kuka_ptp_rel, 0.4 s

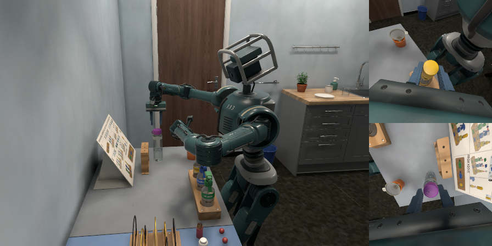R joints 91 50 -74 101 -86 105 -38, 461 -237 253, 1 1 -100, 100 0 1, 39. L joints 90 41 -95 121 134 -61 -69, 257 14 214, -54 -54 -65, -70 71 0, 36. Torso joints 446. Base. Camera 475 1206 753, -11 -94 -33, -99 12 1

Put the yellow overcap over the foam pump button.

L: PTP_REL {A1 -1.24, A2 -0.49, A3 -0.67, A4 -0.31, A5 -1.28, A6 0.77, A7 -0.42}
L: GRIP(31.4)
